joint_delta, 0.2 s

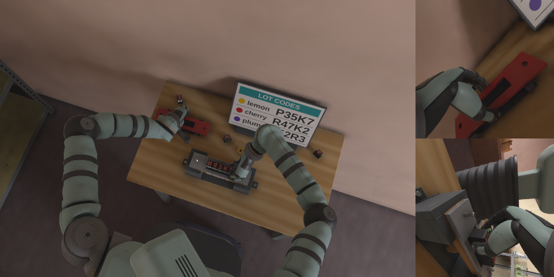R joints 56 28 -59 72 146 -112 -105, 388 -35 955, -5 52 -85, -100 0 5, 16, tips 13 19 104, 13 59 105, 6 36 59. L joints 73 47 -106 88 43 -48 110, 529 199 879, 0 0 -100, -100 1 0, 46, tips 13 -9 104, 20 -67 105, 6 -67 105. Torso joints 367. Base. Camera 101 -62 2256, 27 10 -96, 32 -95 -1

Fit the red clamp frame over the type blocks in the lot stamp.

R500500500500500500500501t500499500i500500500m499500503 L501501500501501500500484t501483498i499508499m500508498 B500500500
